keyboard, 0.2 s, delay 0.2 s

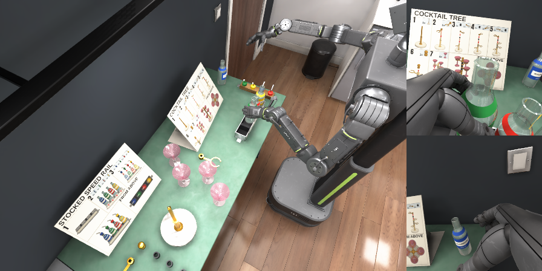R 281 934 1232, -49 64 -59, -77 0 63, 81, tips 13 -11 103, 18 88 105, 3 90 105, -10 90 102, -23 85 87. L 235 1041 850, 3 69 72, 100 -1 -4, 52, tips 12 -3 106, 18 -66 105, 3 -68 105, -11 -65 102, -23 -66 92. Base. Camera 1205, -2 84 54, 100 3 0

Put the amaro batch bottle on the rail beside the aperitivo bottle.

L> a4 f3 s1 i1 x15
